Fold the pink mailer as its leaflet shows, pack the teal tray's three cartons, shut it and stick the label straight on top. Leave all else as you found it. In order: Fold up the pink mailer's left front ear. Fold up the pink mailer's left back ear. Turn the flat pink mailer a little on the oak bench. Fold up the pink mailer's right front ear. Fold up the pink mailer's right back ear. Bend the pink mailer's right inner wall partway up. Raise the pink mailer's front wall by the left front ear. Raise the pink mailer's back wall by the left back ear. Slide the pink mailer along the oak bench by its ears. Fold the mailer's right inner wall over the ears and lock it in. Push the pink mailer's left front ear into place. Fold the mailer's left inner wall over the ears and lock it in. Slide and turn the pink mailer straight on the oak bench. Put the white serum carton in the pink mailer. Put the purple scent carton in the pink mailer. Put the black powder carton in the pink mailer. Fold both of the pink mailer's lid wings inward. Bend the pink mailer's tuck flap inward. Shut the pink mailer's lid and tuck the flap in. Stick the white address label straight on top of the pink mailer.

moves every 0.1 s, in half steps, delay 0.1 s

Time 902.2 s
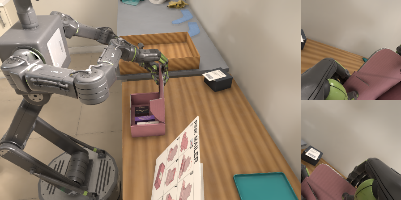C539 R507650484544589508588455518017t515528624i521560626m504561626r488563622l473566609e454612399 L509678500505534406400502496003t515468623i522451625m504450624r489450619l473444609e427659596

Rt500504500i500494499m500494499r500495500l500495500 Lt500470487i498519490m501508495r500502499
Rt500504500i500493499m500494499r500495500l500495500 Lt499478492i498515493m501506497r500501499
Rt500505500i500499500m500495500r500495500l500495500 Lt498479492m501505497
Rt500505500m500496500r500495500l500495500 L498498499t499477491i498516492m500506497
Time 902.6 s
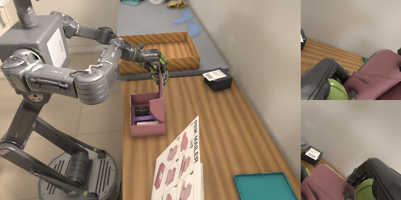C539 R507650484544589508588455518006t515532624i521553626m504554625r488556622l473560609e454612399 L509678500505534406400502496003t514468623i522451625m505450624r488449619l473444609e427659596

Rt500505500i500501500r500495500l500495500 Lt500472488m500507496
Rt500505500l500495500 Lt500469486i497518490m500508495r500502499
Rt500504499i500496499r500494500l500493500 Lt501467485i496519489m500509495
R494500498501498498500t501511496i500492497m501496498 Lt501464484i496523489m501512495
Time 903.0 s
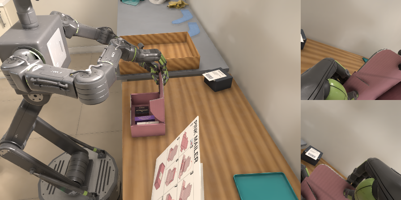C539 R507650484544589508588455518001t515537625i521555626m504552626r488551622l473553610e454612399 L509678500505534406400502496002t514468623i521451625m504450624r488449619l473444609e427659596

R476506497502500485500t502517493i499489496m501494497r500497498e498512492 Li497524488
R455514496505500473500t502519492i499489496r501496498l500498499e498526492 Lt501468486i497522489m503511495
R451520495508500465500i499489496m500494497e500540493 Lt502463482i497522488m503511494
R460528496509500463500m500493497r501497499 Lt503462482
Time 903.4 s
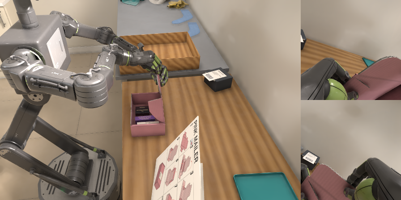C539 R502651483557582511580443517000t516539624i521553626m505551625r487549622l472550609e453614398 L509678500505534406400503496002t513469624i521453625m505451625r488449619l473444609e427659597

R467536496509500463500t501517493i499488495
R472544496508500465500r500497498l501499500 Li497520489
R477556495508500465500
R482570495509500468500m501494497e498570515 Lt505462482i497519490m497512493l500501500
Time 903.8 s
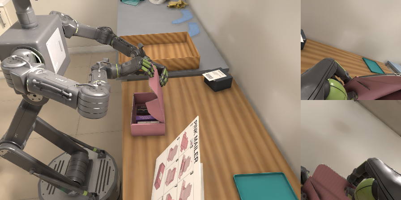C539 R496655483578561516560421513000t516541623i522554626m504551626r487550622l472550610e453625398 L509679500505534406400503496002t512469624i521453624m508451625r488447620l473444609e427659596

R495580497507502474500e498566522
R508570495505502482500e497550519 Lt505464483i496522488m498515491
R507526497499500502500t501520493i498491497r501497499 Lm501514492l500501500
R502488497494500525500i498490496
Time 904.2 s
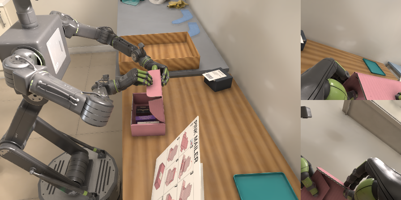C539 R494666483588544517543410509003t515534625i522552625m505554626r487552622l473549609e453638402 L510678500506534406400503495002t513467624i522451625m504449626r488448620l473444609e428659596

R506468499494500536500
R510468499494500536500t502519493i499488495
R513468499493500533500e501448487
R511470497494500532500e501446491
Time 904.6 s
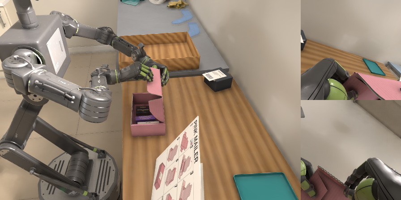C539 R495659483576564515562423513000t516538624i521552625m505551625r487549622l473549609e453630399 L510678500505534406400503495002t513467624i522451625m504449626r488448620l473445609e428659596

R506480499497500519500
hold
hold
hold
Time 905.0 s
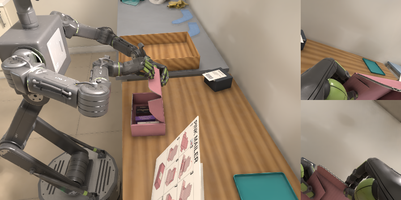C539 R496656483568572514571431515000t516538624i522552626m505551625r487549622l473549609e453623398 L509678500505534406400503495002t513467624i522451625m504450626r488448620l473445609e427659596

Rt500509497i499494498m500497499r500499500
Rt501500500i500499500m500500501r500501500
Rt500498500i500502500m500502500r500502500l500502500 Lt506464483i496523488m502514492l500501500
Rt500496500i500505500m500504499r500505500l500504500
Rt499490500i500513499m500514499r500518501l500513500
Rt499480500i500520499m500523500r500520501l499526500
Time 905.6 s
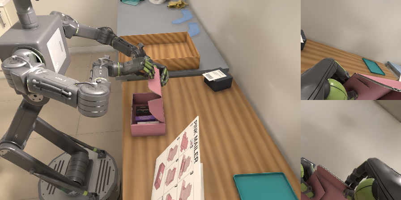C539 R496657483568572514571431515003t516535624i522554626m505553625r487551622l473551609e453623398 L509678500505534406400503496002t513468624i522452625m503450626r488448620l473446609e427659596

Rt499485500i499518500m500518500r501515500
Rt500492500r500510499
Rm499503500r500507499l500505500
Rl500502500
